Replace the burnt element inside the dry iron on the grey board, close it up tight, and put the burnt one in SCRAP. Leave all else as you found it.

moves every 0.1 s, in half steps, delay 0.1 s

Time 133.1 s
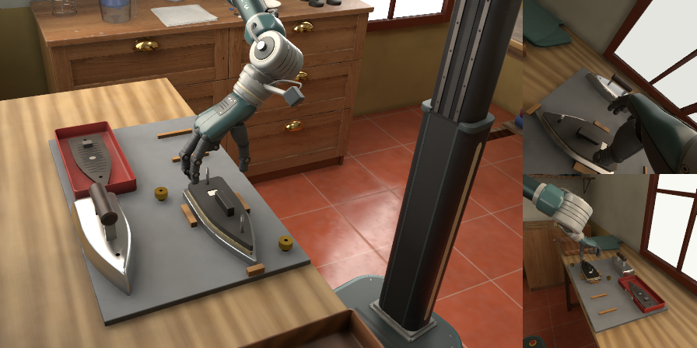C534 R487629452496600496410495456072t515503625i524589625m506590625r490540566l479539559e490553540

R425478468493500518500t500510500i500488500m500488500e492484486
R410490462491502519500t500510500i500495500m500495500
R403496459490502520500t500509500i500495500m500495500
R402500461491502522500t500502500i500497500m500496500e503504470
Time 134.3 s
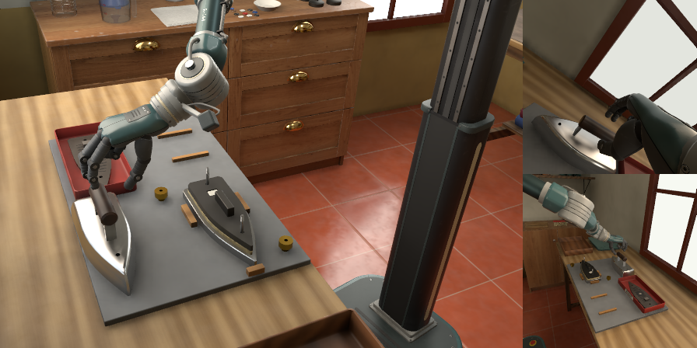C534 R447628436469594485415466460044t515518624i524576625m506576625r490540566l479539560e491553528

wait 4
R502504499500498500500
R498514494
R494526492500498500500
R490534490500496500500
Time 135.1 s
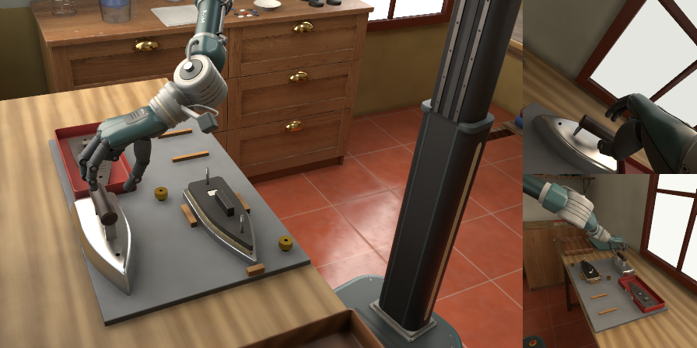C534 R446630436469594485415466459044t515518624i524576625m506576625r490540566l479539560e492555526

R491534492
R492528493
R496518495
R499508498
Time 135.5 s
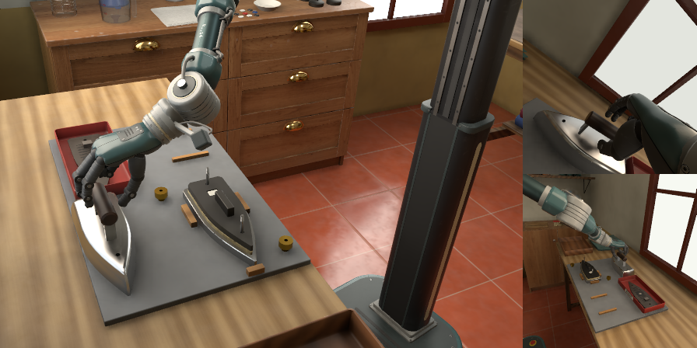C534 R444637434470594485416466457044t515518624i524576625m506576625r490540566l479539560e494558522

R502502499
hold
hold
Rt500503500i500497500m500497500
Rt500509500i500491500m500491500
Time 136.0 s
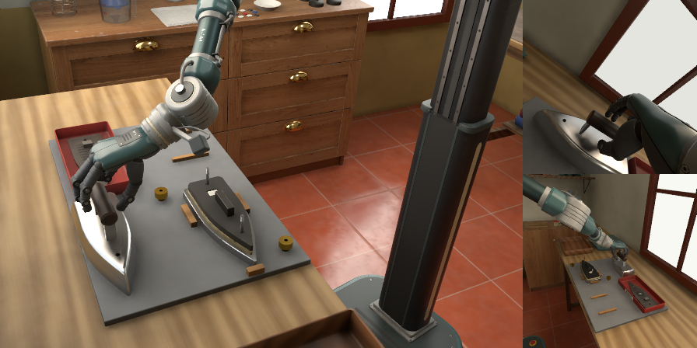C534 R443638434470594485416466458043t515518625i523576625m506575625r490540566l479539560e495558522

Rt500512500i500488500m500488500
Rt500512500i500488500m500488500
Rt500501499i500499499m500499499
Rt501508497i499497498m500497497r500500498l500500498
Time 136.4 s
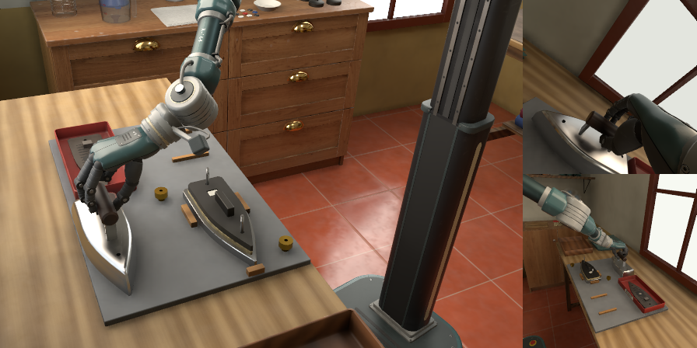C534 R443638434470594485416466458024t515527625i524566626m506566626r490540566l479539560e495558522

Rt502520493i499493497m500493495r500500497l501500497
Rt503525491i498489497m500489495r500500497
Rr500500497l501501497
Rt502524491i498487496m499487495r500500497
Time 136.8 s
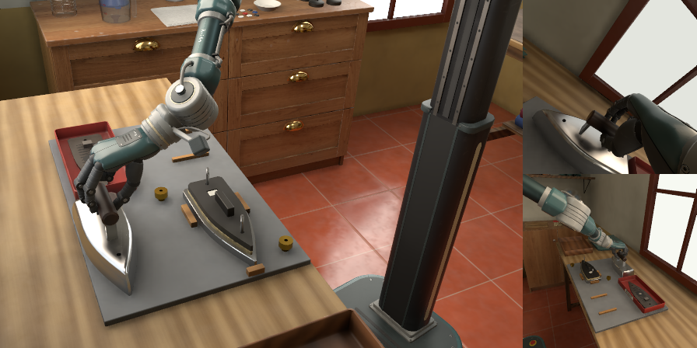C534 R443638434470594485416466457022t515530623i523566625m507566624r490540563l479539557e495558522

R503496500r500500497l500500498
Rr500500497l500500498
Ri499487496m500487496l500500498
Rr500501497l500501498
hold
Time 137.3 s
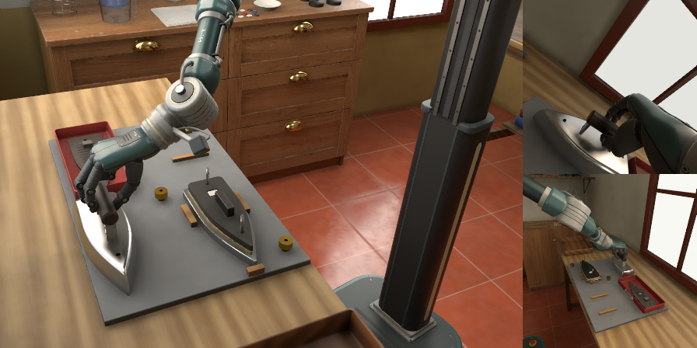C534 R443638434470594485416466457022t515529624i523566625m506566625r490540559l479540553e495558522

hold
Rt502525491m499488495r499501499l500501499
hold
R504496499
Rr500501499l500501499
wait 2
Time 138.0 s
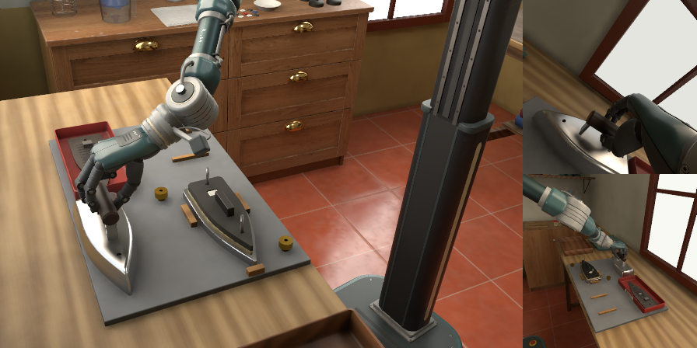C534 R443638434470594485416466457022t515529624i523565625m506565625r490542556l478542551e495558522

R503494500
R503488500
R503474500e490484503
R504460499e483476507
R503440500e478470514
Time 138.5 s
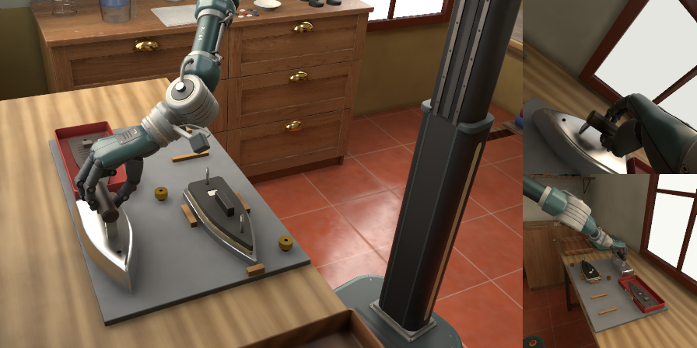C534 R443635434470594485416466458022t515529624i523565625m506565625r490542556l478542551e493556523

R506426501e477466522
R515422504e477464527
R530434510500500500500e481470529
R551452519e488482531
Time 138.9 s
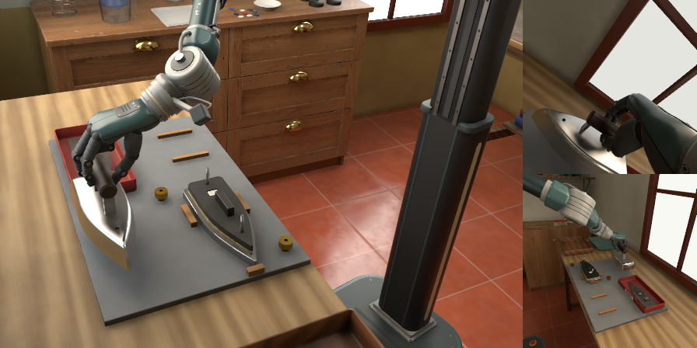C534 R445622435469594484416466458022t515529624i523565625m506565625r490542556l478542551e488549529

R572470527e495494534
R591486532e499504533
R600494535e504512532
R604498537e506516525
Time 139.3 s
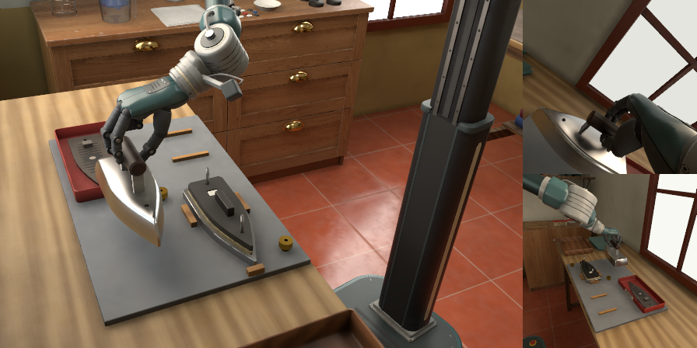C534 R460616440469594484416465458022t515529624i523565625m506565625r490542556l478542551e488549537

R604498537e508518521
R602498537e510520517
R599502537e513522511
R585512532e514524505
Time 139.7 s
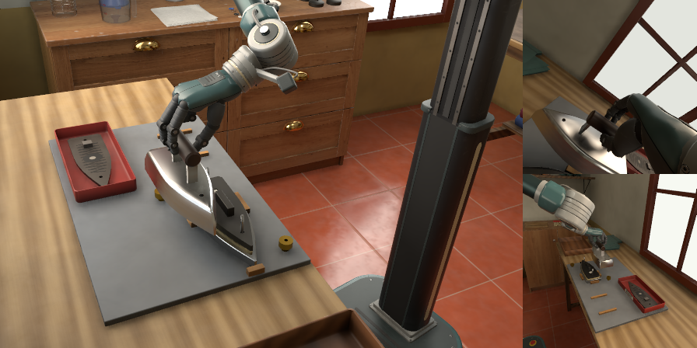C534 R481616448469594484416465458022t515529624i523565625m506565625r490542556l478542551e490553541

R569524523e517528500
R545538514e516528495
R525542507e515522494
R510536503e511516495
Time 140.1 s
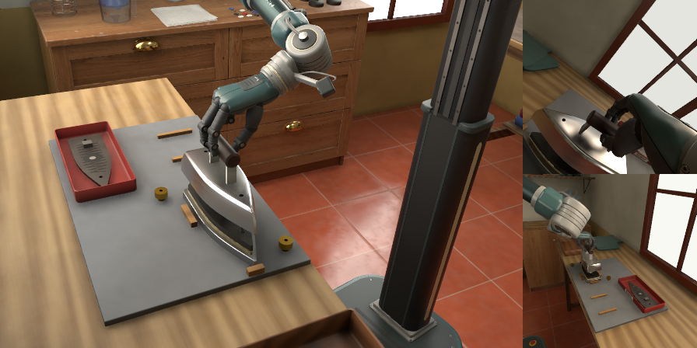C534 R493623453469594484416466458022t515529624i523565625m506565625r490542556l478542551e493559540

R506524501e508510497
R503510500
hold
hold
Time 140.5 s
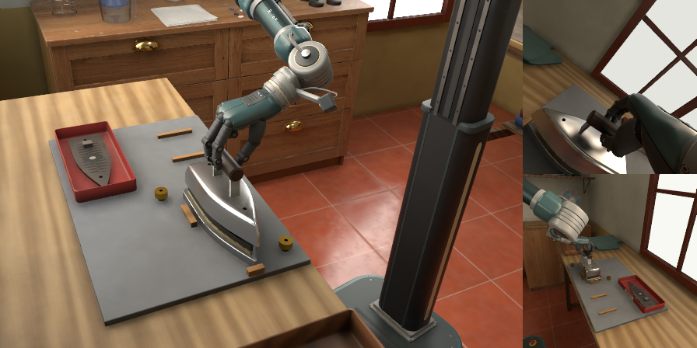C534 R493628453469594484416466458022t515529624i523565625m506565625r490542556l478542551e494560540

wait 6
R504498499
hold
hold
R503498500
hold
hold
R502498499501502502500t501525491i499488497r500501500
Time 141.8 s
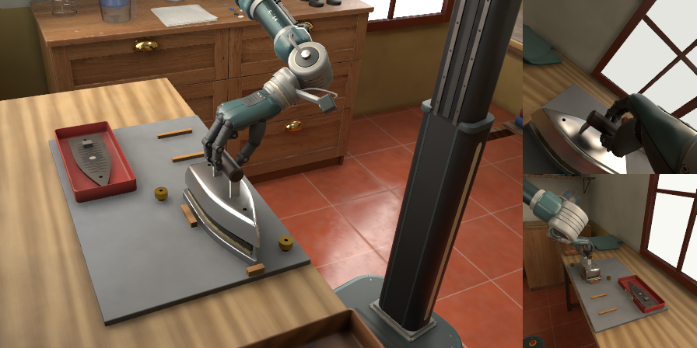C534 R493628453470594484416466458022t515529624i523565625m506565625r490542556l478542551e494560540

R500500497504502502500
R502502496
R502504496504500502500
R503506498
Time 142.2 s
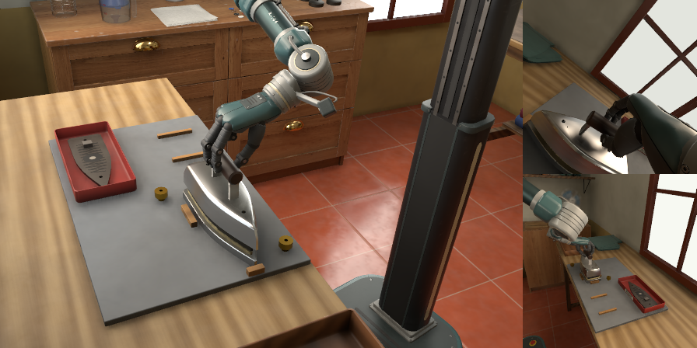C534 R493629452469594486416466458022t515529624i524565625m506565625r490543556l478542551e494561539

R502508499
R503508500501500502500
R504508499
hold
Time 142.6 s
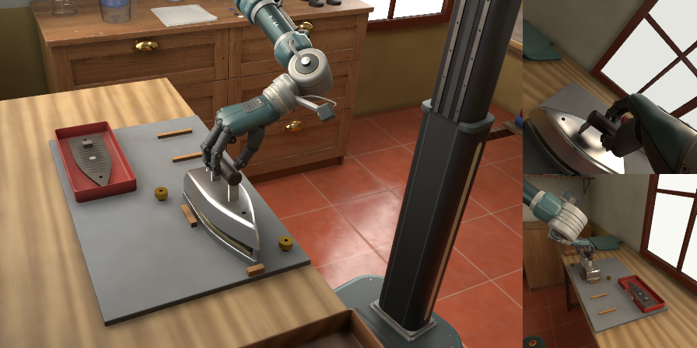C534 R493630453468594488416465458021t514529624i524565625m506565625r490543556l478542551e495562538

hold
hold
R505498496
R503494498
R503488498
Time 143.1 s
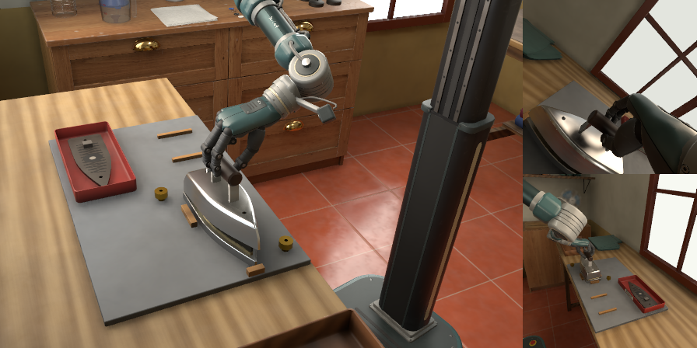C534 R493631453468594488416466458021t514529624i524565625m506565625r490543556l478542551e495562538

R505482496501500502500
R505482496505502504500
R505488496508504507500
R503492498506504505500
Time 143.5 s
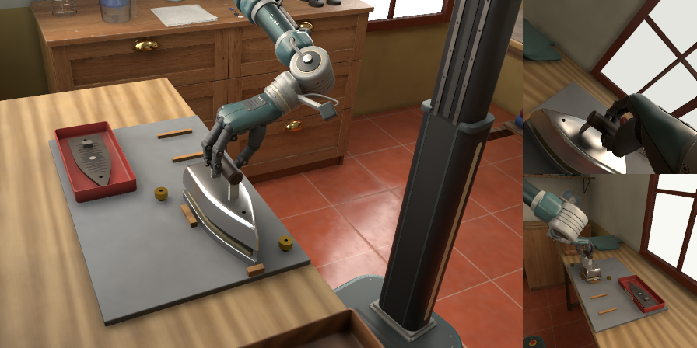C534 R493628452466594490416466457021t514529624i524565625m506565625r490543556l478542551e495562536

R504496499505502504500
R504496499
hold
hold
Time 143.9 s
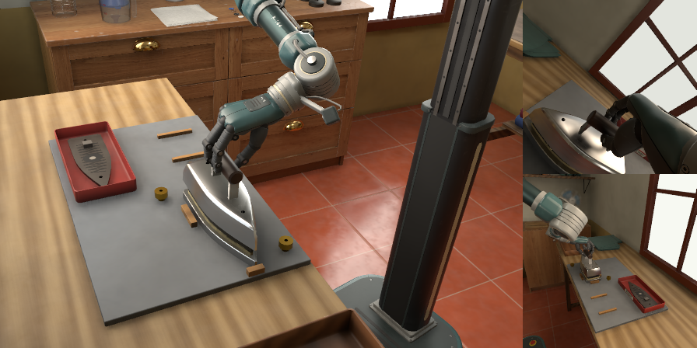C534 R493628452464593493417465458021t514529624i524565625m506565625r490543556l478542551e495562535

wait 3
Rt503525491i498488496
hold
hold
R503498500
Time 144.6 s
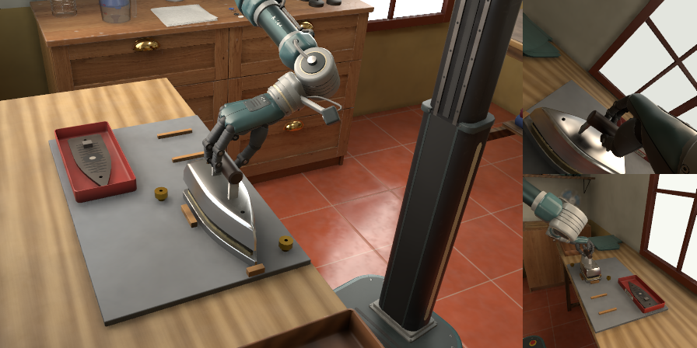C534 R493628452464593493417465458022t515529624i524565625m506565625r490543556l478542551e495562535

R503500500499500498500
R500502500498500497500e496494501
R500504500498500497500
R500506500
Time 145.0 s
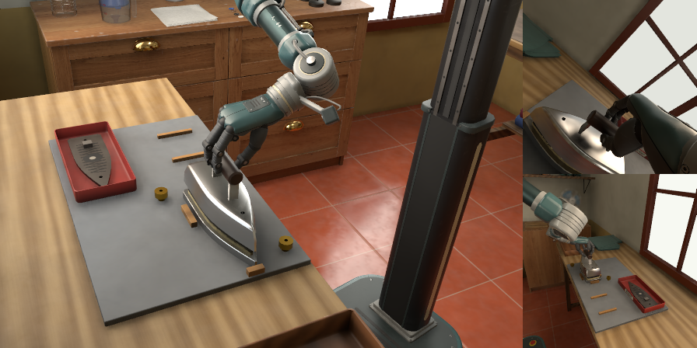C534 R493629452466594492416466458022t515529624i524565625m506565625r490543556l478542551e495562535

R503508500499500498500
R503506500
R503504500
hold
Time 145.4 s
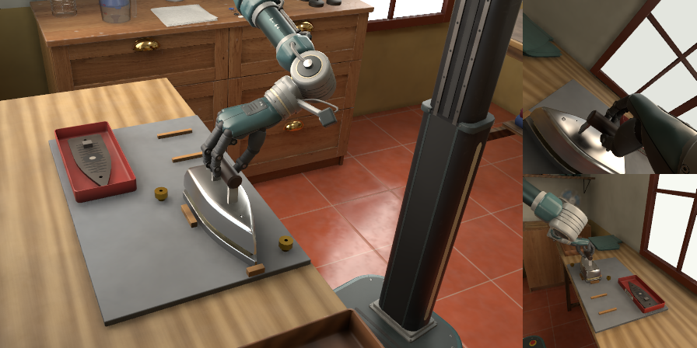C534 R493631452467594491416466458022t515529624i524565625m506565625r490543556l478542551e495562536

R504498499
hold
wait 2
R503500500
R503502500
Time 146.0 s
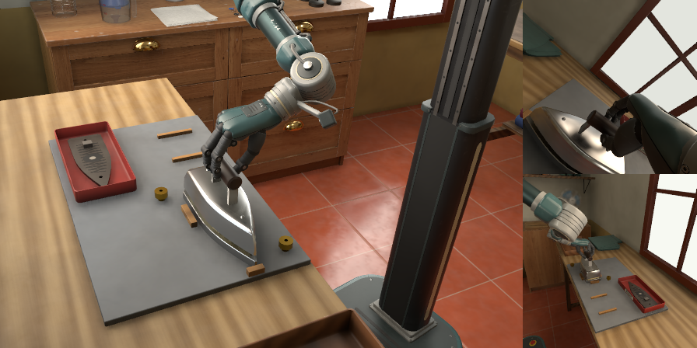C534 R493631452467594491416466458022t515529624i524565625m506565625r490543556l478542551e496562536

R504506499
R503506498
R503504500
R503502500
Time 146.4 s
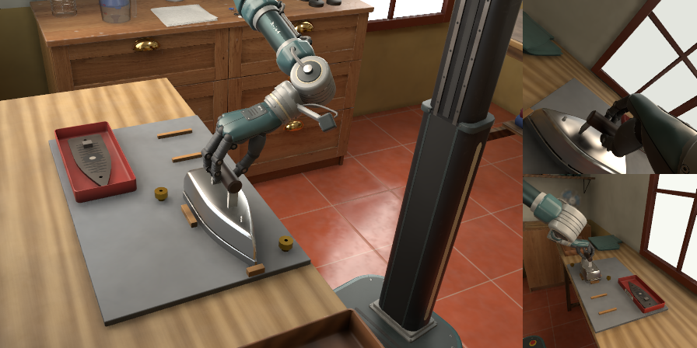C534 R493633452467594491416466458021t515529624i524565625m506565625r490543556l478542551e496563536

R501502502
R501506502t502519494i499491497m500491497
Rt501507498i499497499m500497499
Rt500499500i500501500m500501500
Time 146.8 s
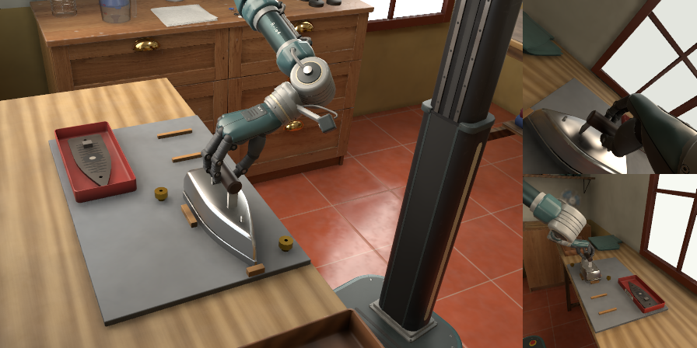C534 R493634452467594491416466458022t515529624i524566625m506566625r490543556l478542551e496563536

Rt500498500i500501500m500501500
Rt500498500i500502500m500501500
Rt500498500i500502500m500502500
Rt500494500i500505500m500505500r500499501l500499501
Rt500489500i500510500m500511500r500500503l501498504
Rt500488500i500512500m500512500r500499504l500499503
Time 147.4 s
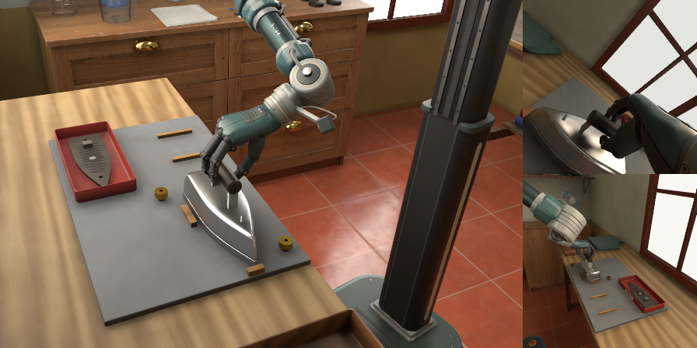C534 R493634452467594491416466458033t515523624i524571625m506571625r490542557l478542552e496564536

Rt500491501r500497505l501498505
Rr500498506l500500503
Rl500500503
Rr500501503l500500502
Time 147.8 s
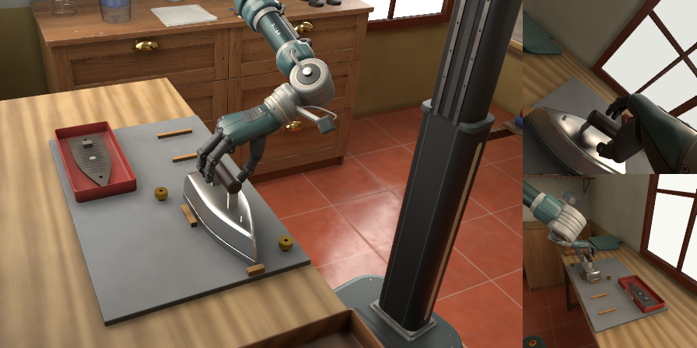C534 R493634452467594491416466458054t515512625i524581625m506581625r490540564l478540557e496564536

Rr500500502
hold
Rl501500501
hold
Rl500499501
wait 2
R503490500
R503480500
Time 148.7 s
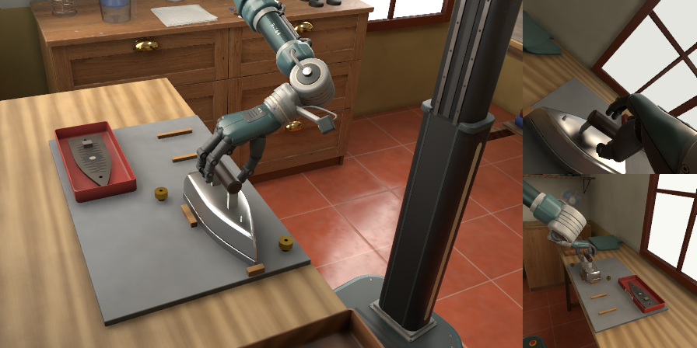C534 R493634452467594491416466458054t515512625i524581625m506581625r490540566l478539560e496563536

R502468499
R503462498e487482499
R502464499
R503474500
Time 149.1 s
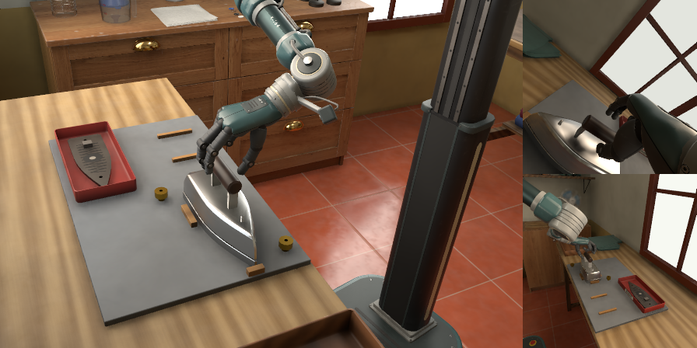C534 R493627452467594491416466458054t515512625i524581625m506581625r490540566l478539560e494560536

R503486500
hold
hold
hold
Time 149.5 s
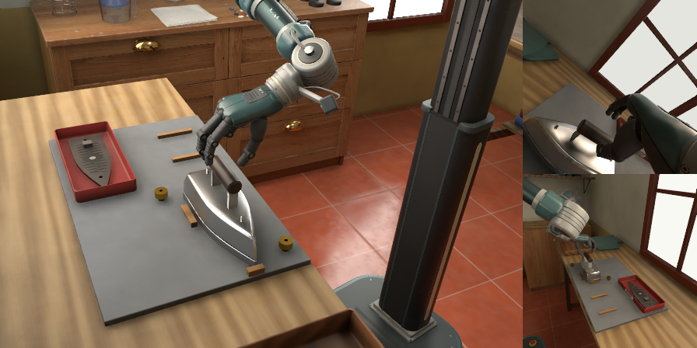C534 R493625452467594491416466458054t515512625i524581625m506581625r490540566l478539560e494560536

hold
Ri499502501m500499500
Rt500494500i498508501m499490497
Rt500486501i495516501m499471479
Rt500479499i494520498m500465460
R502498499t500482498i493515497m500476457
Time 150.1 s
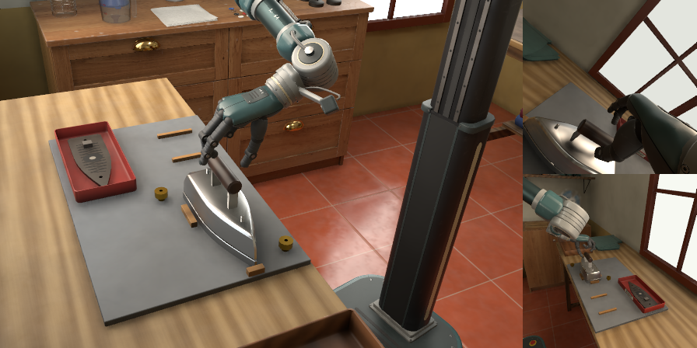C534 R493625452467594491416466458062t515498625i519598626m505552603r490540566l478539560e494560536

Rm501491475
Ri498503499m501498491
Rm500500495
hold
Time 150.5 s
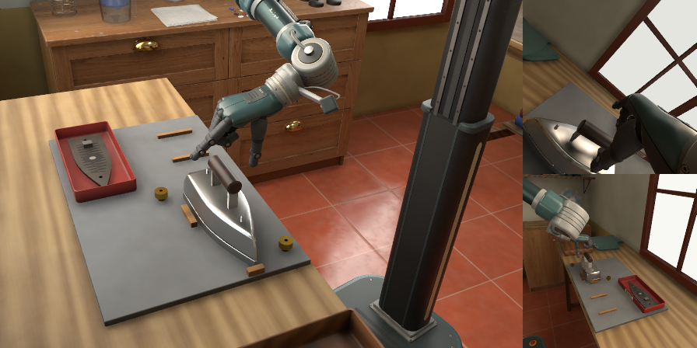C534 R493625452467594491416466458072t515488623i515606624m506543577r490540566l478539560e494560536

R498500504499498498500t500510502i500495502
R487500509498494494500t500516502i500489502
R469498518498488487500t500515501i500489501
R450498527496480478500t500510500i500488500
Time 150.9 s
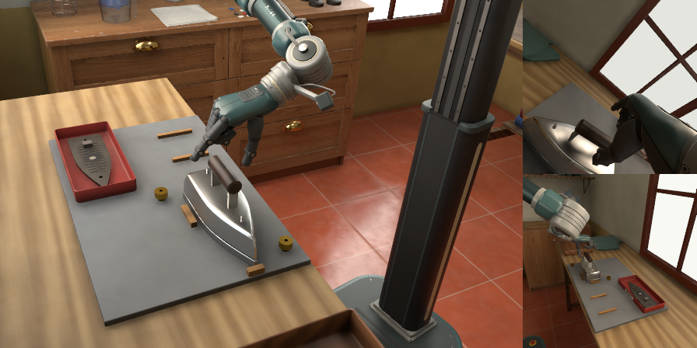C534 R490625454472595489416470455052t515502625i515595626m506543574r490540566l478539560e492557542

R431498538495470469500t500509500i500489500e473426592
R417498546493464463500t500512500i500488500e477412597
R410500549493462460500t500511500i500488500e482412580
R413506547493462460500t500509500i500489500e482416543
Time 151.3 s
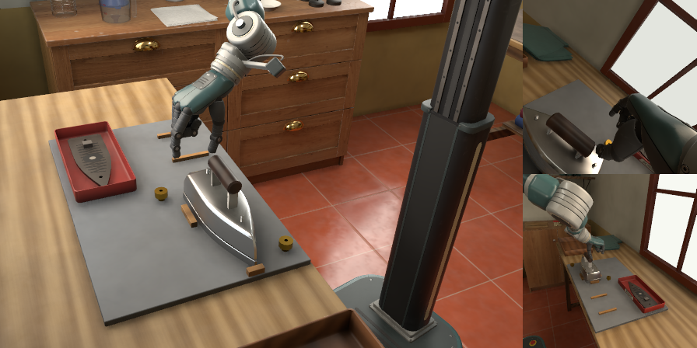C534 R474626463499598482424488437032t515515625i515581625m506543574r490540566l478539560e487541559

R424514538494468465500t500500499i500498500
R441528528493476473500t501510498i501489498m501500498r500500498l501501498
R460544517494484482500t500501500i500496500m501500500r500501500l501500500
R480560510t500499500i499500500m500500501r500500501
